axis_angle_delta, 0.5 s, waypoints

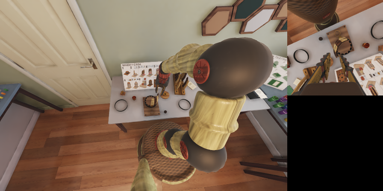R 426 -73 247, 1 0 -100, 50 86 0, 34. Base. Camera 38 174 945, 48 -13 -87, -26 -97 0

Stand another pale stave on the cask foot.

position: 1.7 -4.1 0.1; rotation: 0.01 0.00 -1.00 50.6
base: 0.0 0.0 0.0
